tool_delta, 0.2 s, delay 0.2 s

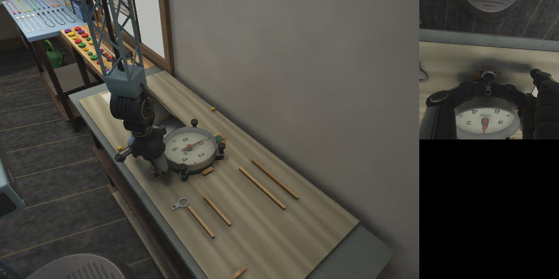R -166 678 586, 8 99 14, -64 -6 77, 8, tips 0 -18 159, 30 95 176, 0 13 161, -30 94 176. Camera 722, 1 69 72, 100 -1 0

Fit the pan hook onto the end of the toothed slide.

R501499506500500500492t500509495i500500500m500485492r500500500
